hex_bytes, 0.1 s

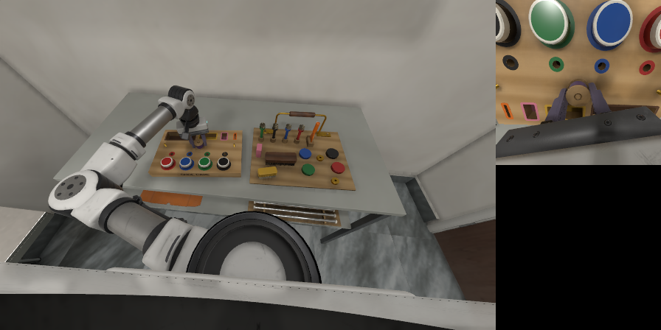R -212 546 481, 1 100 0, -97 1 -25, 39. Base. Head 4 56. Camera 600, 0 83 56, 100 0 0

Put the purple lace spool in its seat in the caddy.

800800800800800800828800800800800800
